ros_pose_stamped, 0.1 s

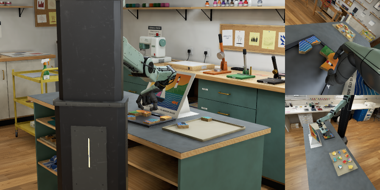R 765 -134 35, -6 4 -100, 52 85 0, 27, tips 22 24 129, 22 88 131, 8 53 78, -13 50 69. Base. Camera -1591 -321 599, 98 9 -20, 9 -100 0
pose: {position: {x: 0.7648, y: -0.1336, z: 0.0347}, orientation: {x: -0.270, y: -0.962, z: -0.010, w: 0.034}}
gripper: {position: 0.0271}
thumb: {thumb_x: 0.0217, thumb_y: 0.0244, thumb_z: 0.1293}
index: {index_x: 0.0219, index_y: 0.0883, index_z: 0.1307}
middle: {middle_x: 0.0078, middle_y: 0.0529, middle_z: 0.0780}
ring: {ring_x: -0.0133, ring_y: 0.0503, ring_z: 0.0694}
base: {forward: 0.0000, left: 0.0000, turn_left: 0.000}

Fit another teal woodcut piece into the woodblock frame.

pose: {position: {x: 0.7642, y: -0.1331, z: 0.0408}, orientation: {x: -0.270, y: -0.962, z: -0.011, w: 0.035}}
gripper: {position: 0.0274}
thumb: {thumb_x: 0.0217, thumb_y: 0.0250, thumb_z: 0.1293}
index: {index_x: 0.0219, index_y: 0.0873, index_z: 0.1307}
middle: {middle_x: 0.0078, middle_y: 0.0535, middle_z: 0.0855}
ring: {ring_x: -0.0133, ring_y: 0.0495, ring_z: 0.0769}
